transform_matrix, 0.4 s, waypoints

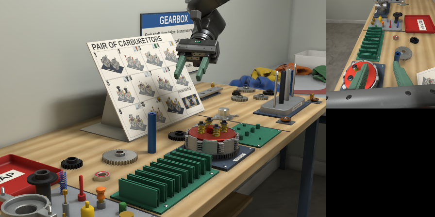R 566 93 188, 13 82 -56, 99 -15 0, 50. Base. Camera 374 1208 394, 22 -94 -26, -97 -23 1
matrix: 0.084 0.988 0.129 0.566 0.555 -0.154 0.818 0.093 0.828 0.003 -0.561 0.188; gripper: 0.050
base: 0.000 0.000 0.000

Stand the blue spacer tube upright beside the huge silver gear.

matrix: 0.084 0.988 0.127 0.566 0.554 -0.152 0.819 0.092 0.828 0.001 -0.560 0.190
